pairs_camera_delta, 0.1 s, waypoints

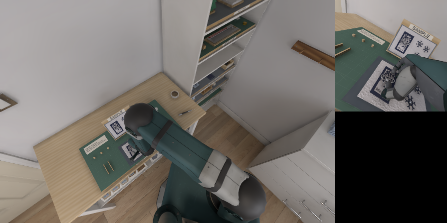R -225 242 941, -21 62 76, -59 -70 41, 18, tips 17 24 107, 17 70 107, 6 44 74. Base. Camera 971, 0 -50 -86

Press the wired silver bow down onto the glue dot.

position x=+3 y=+0 z=-4 rotation rx=+0.5 ry=+0.9 rz=-3.4 grip=-1 thumb thumb_x=+0 thumb_y=-1 thumb_z=-1 index index_x=+0 index_y=+0 index_z=+0 middle middle_x=+0 middle_y=+0 middle_z=-1 | base forward=+0 left=+0 turn_left=+0.0
